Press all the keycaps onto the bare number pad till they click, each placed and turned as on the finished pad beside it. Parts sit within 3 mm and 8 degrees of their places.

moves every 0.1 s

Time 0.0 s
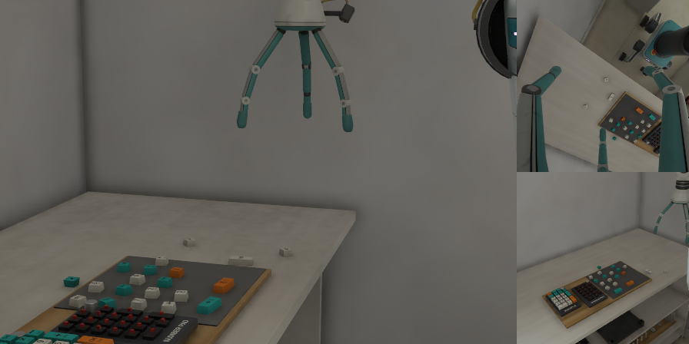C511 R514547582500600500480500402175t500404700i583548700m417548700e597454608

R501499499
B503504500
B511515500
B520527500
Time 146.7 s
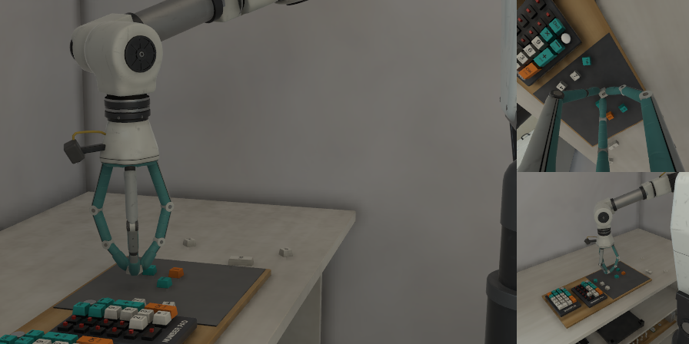C511 R455589520502600506483495598014t500486699i511507699m487507699e511486580

R504488423511496495500e450496437
R504493421512496495500
R504497421511496495500
R504500423511496495500
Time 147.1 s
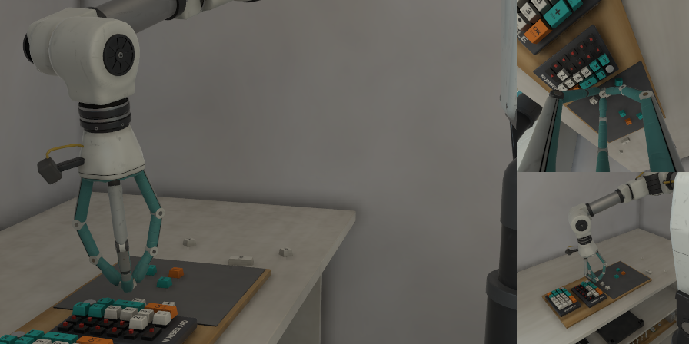C511 R457586496507598518478484596014t500486699i511507699m487507699e496485558

R505502432509496495500
R504504445507497496500
R503503464
R502501482502499499500
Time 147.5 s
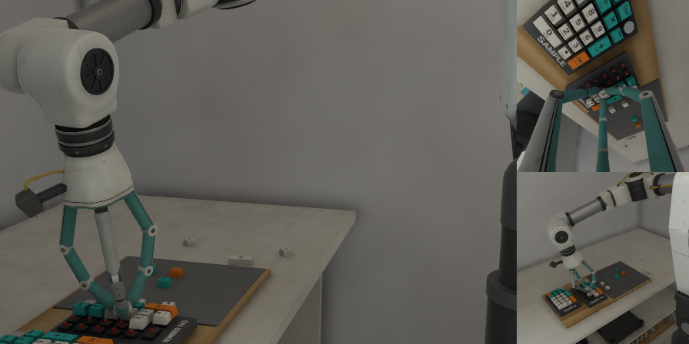C511 R458588479511596526474477594014t500486699i511507699m487507699e488488537

R501499494501500500500
R501499498
hold
Rt500505498i498499500m505494498
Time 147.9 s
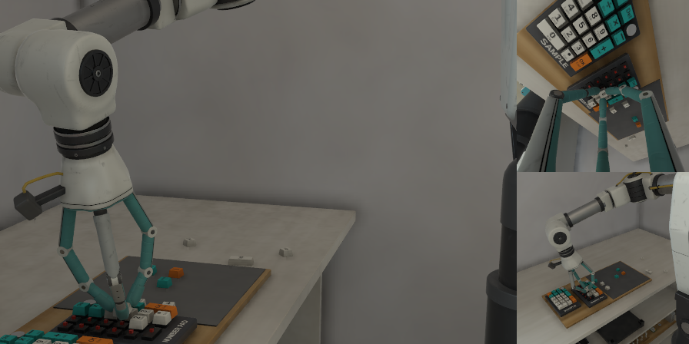C511 R458588479511596527474477594014t500486699i511507699m487507699e488488535

R501499499
hold
hold
R500503499501499500500
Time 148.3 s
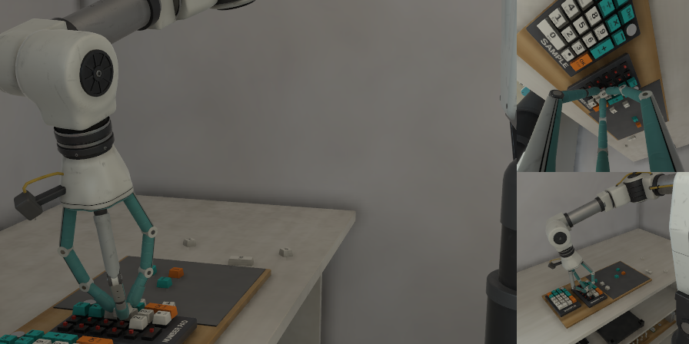C511 R458588479511596527474477594014t500487699i511507699m487507700e488488535

R499506499501498499500
R499508498
R500507499501499499500
R501505499503500499500
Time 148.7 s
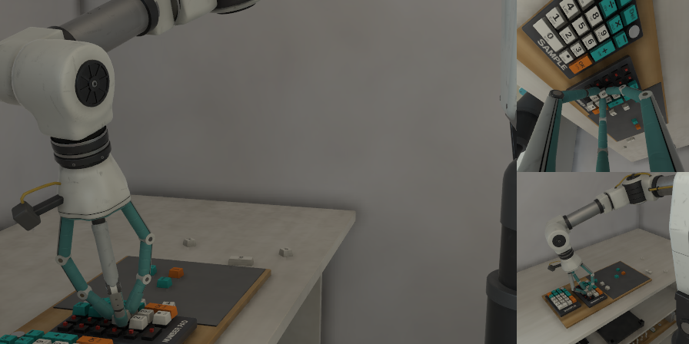C511 R458590479512595528473476593014t500487699i511507699m487507700e487490533

R501503499505500498500t500503499m504496498
R501501499505500499500t500501500i499500500m501499500
Rt500499500i501500500m499500500
Rt500499500i501501500m498501500
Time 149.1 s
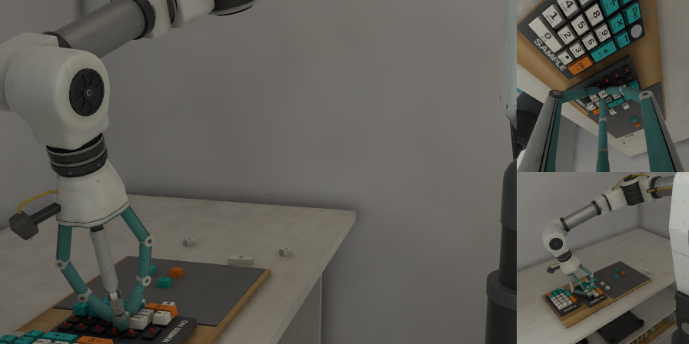C511 R458590479513594532472472592016t500485699i512507699m487507699e487490530

Rt500498500i502501500m497501500
Rt500498500i502502500m496502501
Rt500497500i503502500m496502501
Rm495503501
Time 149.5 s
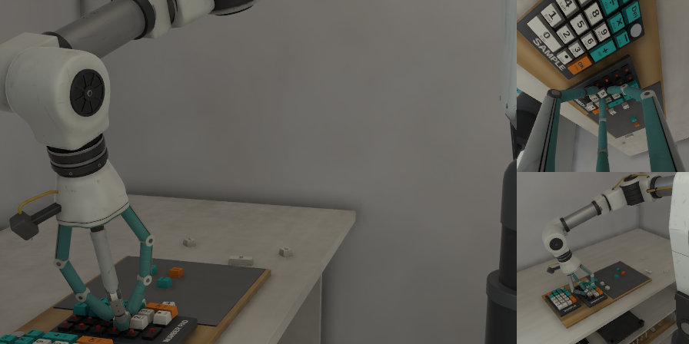C511 R458590479513594532472472592019t500483699i514509699m487507699e487490530

Rm495503501
Rt500498500m495503501
Rt500498500m499501500
Rm501500500
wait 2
R501493498t500498501
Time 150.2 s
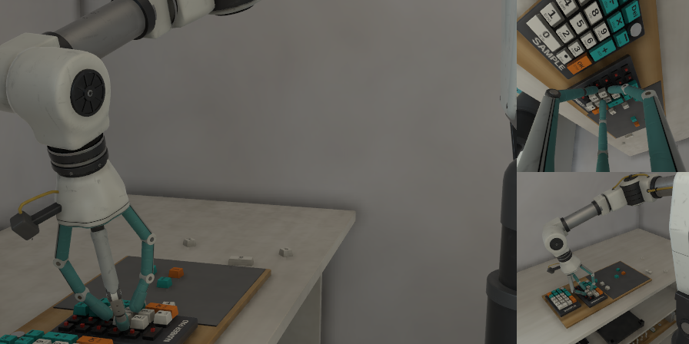C511 R458591479513594532472472592024t500482699i515509699m483510700e487490530

R501487499499501500500t500499501i498498500m502499500
R502486502492503504500t500506501i496497500m507496500
R503490505483506509500t500510500m509495500
R505495508476509512500t500505500i496498500m505497500
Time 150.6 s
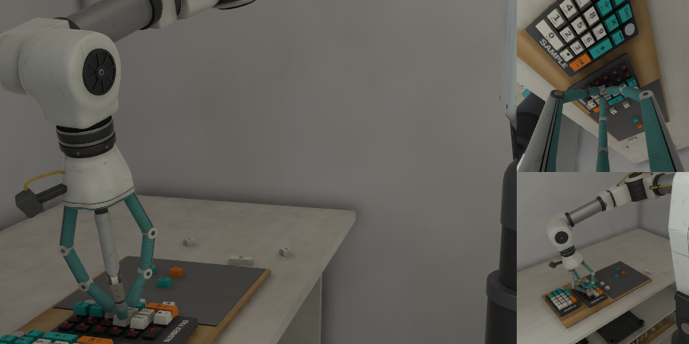C511 R458588479509597522477480595011t500489700i512507699m490506700e488488537

R505498509473510512500t500504500i496498500m504498500
R504499506480507509500t500502499i498499499m503498499
R503500502488504505500t500507498i493496497m508495497
R501502498t500501500i499499500m502499500
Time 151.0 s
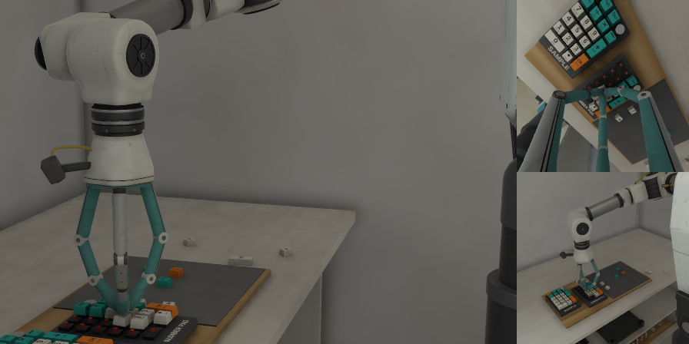C511 R459588480500600501485500599001t500493698i507504698m495503698e495490556

R500503497t500505499i494496499m506497498
R500503498t500498501i502501502m497502501
R501501499500499500500i501501501
R501500500500494500500
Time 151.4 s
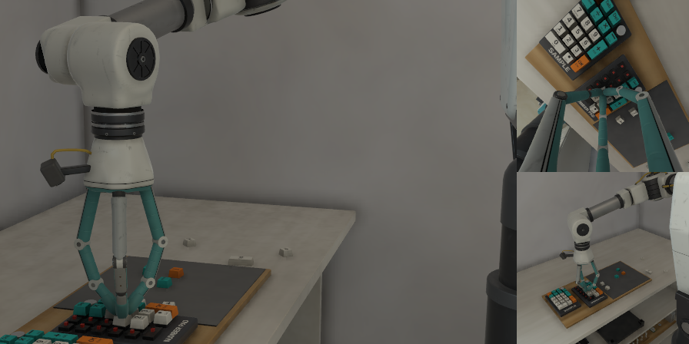C511 R458589480500600500485500599003t500492699i507504699m493504699e496490556

R501500500500487500500
R501500499500482500500
R501500499501481500500i502501501m499501501
R501500499501486500500
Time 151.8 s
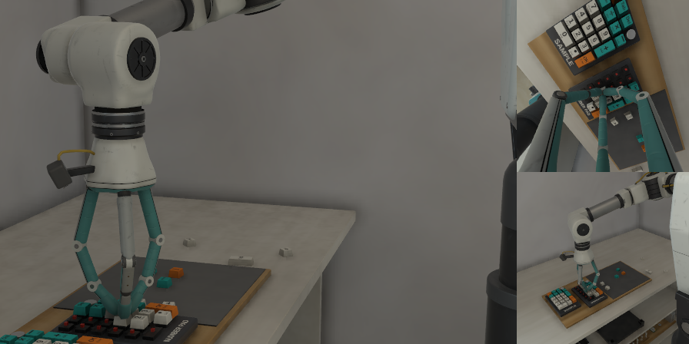C511 R459589480500600500468500595004t500491699i507504699m493504699e496490556

R500499499i502501501
R500496499500497500500m498501501
R500493499t500497500i505503501m495502501
R500492499t500496500i505503501m494503501
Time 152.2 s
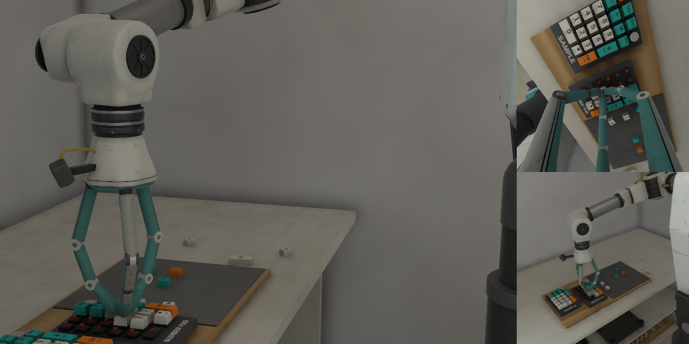C511 R458588480500600500463500593009t500489699i510506700m490505700e496489556

Rt500498500i502501500m498501500
R501496499t500494500i504502499m496503499
Rt500493500i505503499m496503499
Rt500494500
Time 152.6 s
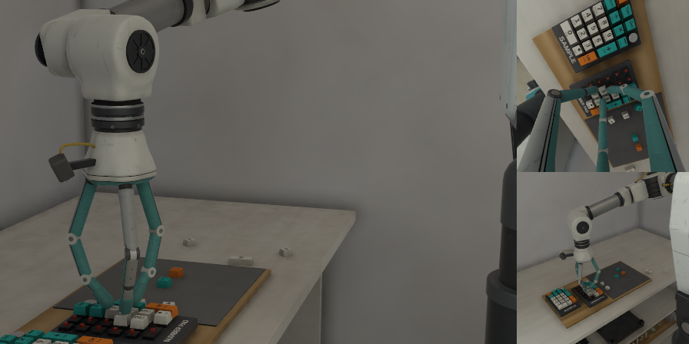C511 R458587480500600500463500593022t500482699i515509699m485509699e496489557

hold
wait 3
Rt500505500i496498500m504498500
hold
R501501499t500505500i496498500m504498500
